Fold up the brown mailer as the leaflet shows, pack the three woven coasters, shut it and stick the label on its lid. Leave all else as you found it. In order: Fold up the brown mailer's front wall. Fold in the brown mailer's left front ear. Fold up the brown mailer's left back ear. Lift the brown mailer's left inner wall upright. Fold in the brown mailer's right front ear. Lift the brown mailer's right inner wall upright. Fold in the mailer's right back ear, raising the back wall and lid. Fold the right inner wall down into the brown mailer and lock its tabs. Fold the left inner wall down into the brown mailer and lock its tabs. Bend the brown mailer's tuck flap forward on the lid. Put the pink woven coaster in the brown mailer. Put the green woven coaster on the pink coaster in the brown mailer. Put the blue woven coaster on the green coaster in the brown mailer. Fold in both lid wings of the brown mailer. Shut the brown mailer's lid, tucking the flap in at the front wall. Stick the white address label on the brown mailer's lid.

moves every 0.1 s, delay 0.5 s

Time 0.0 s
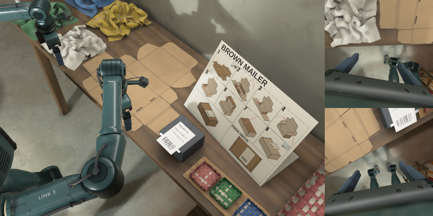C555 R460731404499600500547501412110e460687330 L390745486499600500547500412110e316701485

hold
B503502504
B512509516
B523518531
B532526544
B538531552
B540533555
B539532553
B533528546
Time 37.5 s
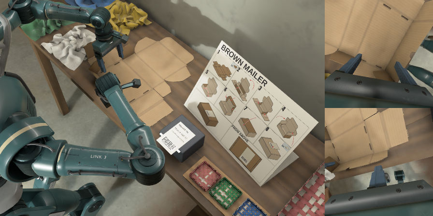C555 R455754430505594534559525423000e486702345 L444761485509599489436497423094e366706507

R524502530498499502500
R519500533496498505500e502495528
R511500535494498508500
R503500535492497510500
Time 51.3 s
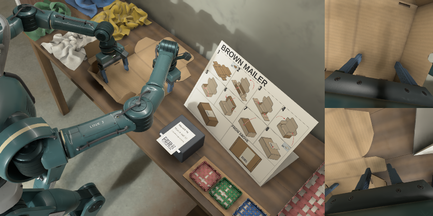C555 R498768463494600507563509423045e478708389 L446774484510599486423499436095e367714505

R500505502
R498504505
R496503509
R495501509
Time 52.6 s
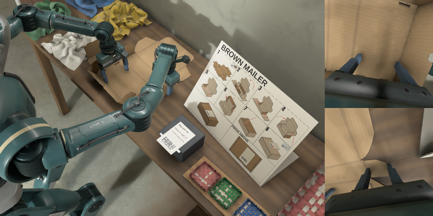C555 R497771464495600506563508423046e476709391 L446774484510599487423499436095e367714505

R488492516
R486495517502500502500
R483499522505500505500
R479504526509499508500
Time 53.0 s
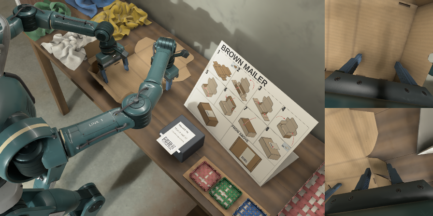C555 R496765466496600506563508423046e476706392 L446774484510599487423500436095e367714505

R481513524511499510500
R485524519509500509500
R490538512
R494544509
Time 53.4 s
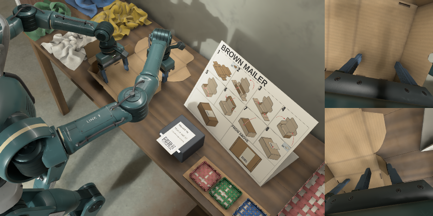C555 R492759471496600507563508423046e474704396 L446774484511599487423500436095e367714505

R496524507
R500508502
R506495496499500499500
R511488491498500499486
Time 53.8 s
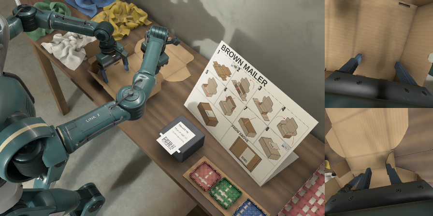C555 R484759480485597520562525425045e472706398 L446774484511598486423500436095e367714505

R517485487495500496500
R521489486491500493476
R521497488489500492500
R519504491490500492484
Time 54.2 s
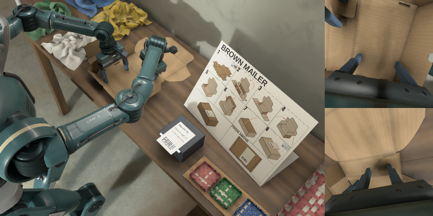C555 R482770482484597520561526425045e470712400 L446774484511599486423500436095e367714505

R514506493492500493500
R510505495494500495500
R505505499497500498495
hold
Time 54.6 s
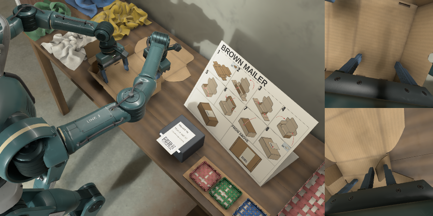C555 R488765477490599513563517424023e471708399 L446774484511599487423500436095e367714505

hold
hold
R500500499500500499500
R498498497501500498504
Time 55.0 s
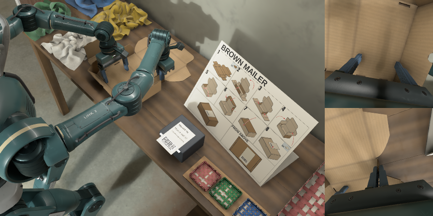C555 R494766473500600501563501423004e468706403 L446774484511599486423499436095e367714505

R495495494501500498500
R491492492501500498500
R487490491501499498500
R485491490502499498504
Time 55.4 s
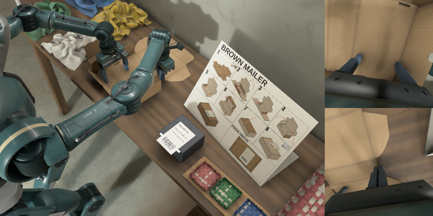C555 R494766473500600501564501423002e468706404 L446774484511598486423499436095e367714505

R483493489502498499500
R482496488502498499500e510492481
R481500488502498499500
R480503488501498499500
